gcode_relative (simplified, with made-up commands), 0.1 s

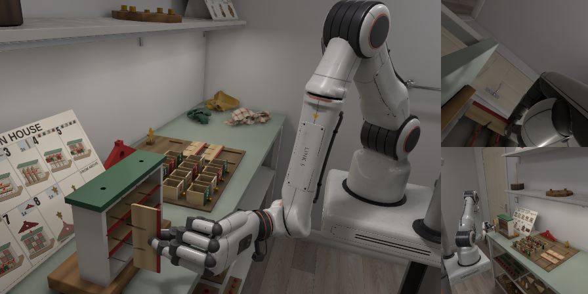R 493 458 998, 99 16 5, -16 99 0, 0, tips 21 57 176, 23 76 178, 9 64 89, -14 60 79, -31 59 72. Base. Camera 232 948 1427, 27 -88 -38, -94 -32 7

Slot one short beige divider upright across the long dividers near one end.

G91 G1 X2.3 Y-0.9 Z-0.4 A0.6 B0.1 C-0.4 S0.0
